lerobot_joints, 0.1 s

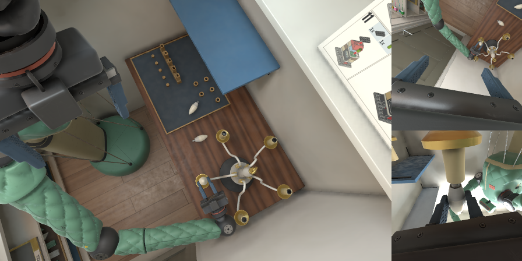R joints 17 40 -14 78 144 -109 -98, 658 -399 272, -36 91 21, -93 -33 -18, 34. L joints 124 2 -71 90 126 -89 43, 463 -317 933, -6 -28 -96, 83 51 -20, 110. Torso joints 916. Base. Camera 601 -400 1215, 5 24 -97, 99 -11 2
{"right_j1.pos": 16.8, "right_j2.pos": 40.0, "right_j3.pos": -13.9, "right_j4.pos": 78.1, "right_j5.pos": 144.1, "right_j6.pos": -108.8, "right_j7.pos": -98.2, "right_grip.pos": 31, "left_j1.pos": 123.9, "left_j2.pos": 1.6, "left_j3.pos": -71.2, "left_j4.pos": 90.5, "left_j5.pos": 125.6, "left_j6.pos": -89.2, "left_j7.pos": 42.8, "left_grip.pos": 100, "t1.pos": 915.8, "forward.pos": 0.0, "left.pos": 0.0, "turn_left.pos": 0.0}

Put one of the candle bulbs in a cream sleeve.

{"right_j1.pos": 17.0, "right_j2.pos": 40.0, "right_j3.pos": -14.0, "right_j4.pos": 77.9, "right_j5.pos": 143.7, "right_j6.pos": -108.8, "right_j7.pos": -98.4, "right_grip.pos": 42, "left_j1.pos": 123.9, "left_j2.pos": 1.6, "left_j3.pos": -71.2, "left_j4.pos": 90.4, "left_j5.pos": 125.6, "left_j6.pos": -89.2, "left_j7.pos": 42.8, "left_grip.pos": 100, "t1.pos": 915.5, "forward.pos": 0.0, "left.pos": -0.1, "turn_left.pos": 0.0}
